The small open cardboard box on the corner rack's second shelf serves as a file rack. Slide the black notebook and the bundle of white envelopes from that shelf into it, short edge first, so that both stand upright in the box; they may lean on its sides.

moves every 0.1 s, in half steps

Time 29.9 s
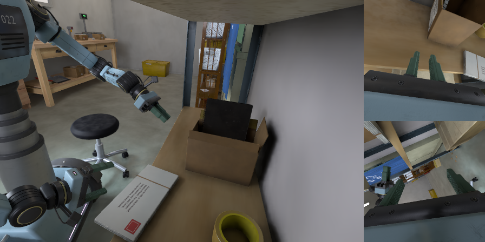C526 R447614362562528573474595486096e374553279 L490582415576557468467491406023e401552490

R515480416505524484500
R515478416505524484500
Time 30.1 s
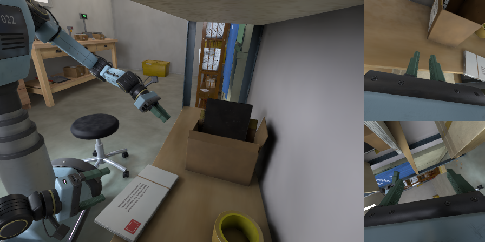C526 R449611353570523568479597489096e369551276 L491582415576557468467491406023e401552490

R513478413506526483500
R512478414506526483500
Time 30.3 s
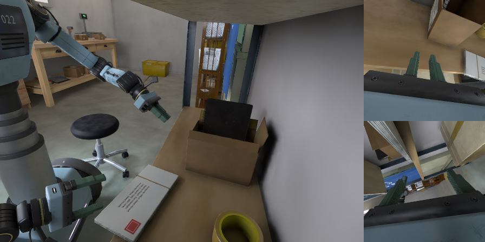C526 R450609343577517561484599493096e365550275 L491582415576557468467491406023e401552490

R513478413505524484500e470492491
R514478414505524484500
